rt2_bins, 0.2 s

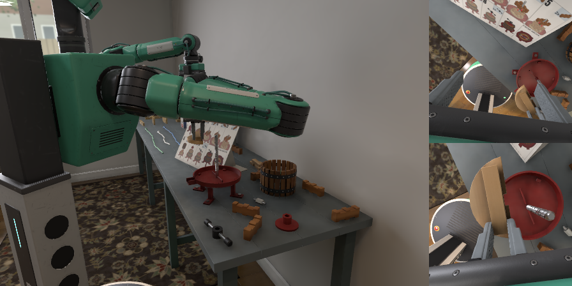R 400 -193 256, 19 18 -97, 65 -76 -1, 21. L 577 -42 410, 0 0 -100, 0 -100 0, 110. Base. Camera -437 -819 512, 81 53 -27, 54 -84 -3

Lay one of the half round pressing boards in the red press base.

0 128 109 96 127 128 147 254 128 128 128 128 128 128 0 128 128 128
